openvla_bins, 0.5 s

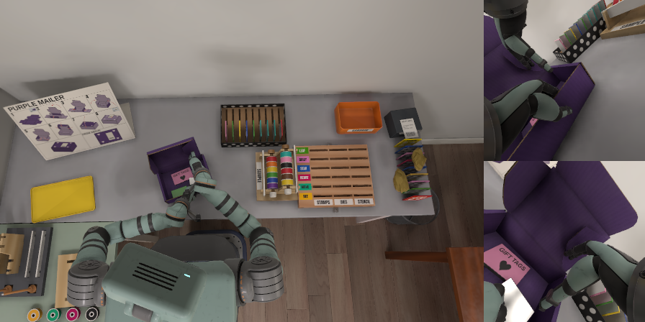R -196 21 1345, -7 8 99, -38 -93 5, 81, tips 13 -11 103, 18 88 105, 3 91 105. L -202 144 1385, 17 14 97, -9 99 -13, 0, tips 14 -41 103, 18 -54 104, 4 -47 104. Base. Camera 2206, -1 -27 -96

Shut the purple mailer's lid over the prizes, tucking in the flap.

135 132 124 128 126 124 255 128 128 128 128 129 128 129 127 128 128 128 128 128 128 128 0 128 128 128 128 128 128 128 128 128 128 128 128
